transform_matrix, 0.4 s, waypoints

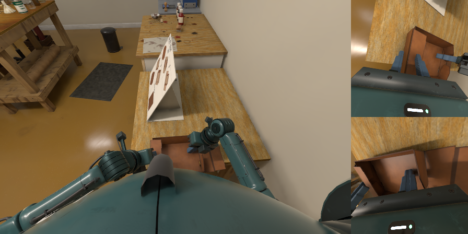R 399 -95 15, 9 44 -89, 2 -90 -44, 0. L 367 75 62, 50 -31 -81, -1 -93 35, 31. Base. Head -5 50. Camera 102 -6 606, 64 -5 -77, -8 -100 0
right matrix: 0.996 0.017 0.090 0.399 -0.024 -0.897 0.442 -0.095 0.088 -0.442 -0.893 0.015; gripper: 0.000
left matrix: 0.866 -0.007 0.500 0.367 0.172 -0.935 -0.311 0.075 0.470 0.355 -0.808 0.062; gripper: 0.031
base: 0.000 0.000 0.000
head: -0.082 0.879

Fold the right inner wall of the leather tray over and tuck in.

right matrix: 0.996 0.013 0.089 0.400 -0.027 -0.904 0.427 -0.096 0.086 -0.428 -0.900 0.003
left matrix: 0.874 0.007 0.487 0.368 0.142 -0.960 -0.240 0.078 0.465 0.279 -0.840 0.045; gripper: 0.030
